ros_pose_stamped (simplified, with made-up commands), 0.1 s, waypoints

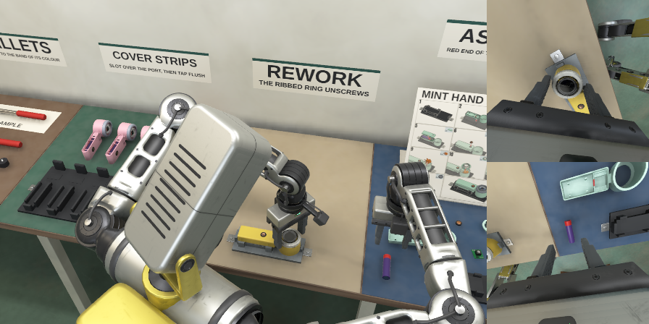R 490 -233 108, 0 0 -100, 43 -90 0, 50. L 390 -17 58, 0 0 -100, -96 27 0, 65. Base. Camera -225 -417 1004, 55 48 -69, 63 -78 -4
right_pose: {position: {x: 0.4902, y: -0.2334, z: 0.1077}, orientation: {x: -0.975, y: -0.221, z: 0.000, w: 0.001}}
right_gripper: {position: 0.0500}
left_pose: {position: {x: 0.3905, y: -0.0167, z: 0.0580}, orientation: {x: 0.603, y: -0.798, z: -0.001, w: 0.000}}
left_gripper: {position: 0.0648}
base: {forward: 0.0000, left: 0.0000, turn_left: 0.000}

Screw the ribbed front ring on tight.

right_pose: {position: {x: 0.4905, y: -0.2339, z: 0.1065}, orientation: {x: -0.975, y: -0.221, z: 0.000, w: 0.001}}
left_pose: {position: {x: 0.3911, y: -0.0166, z: 0.0583}, orientation: {x: 0.601, y: -0.799, z: -0.001, w: 0.000}}
left_gripper: {position: 0.0498}
base: {forward: -0.0002, left: 0.0000, turn_left: 0.000}
